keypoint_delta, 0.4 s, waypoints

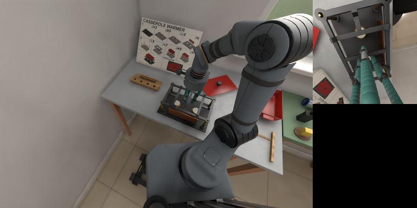R 176 612 408, 0 100 -1, 7 -1 -100, 36. Base. Head -4 58. Camera 1519, 0 85 53, 100 0 0

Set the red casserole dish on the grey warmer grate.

R504458501500501494500500506 B500500500 E500500
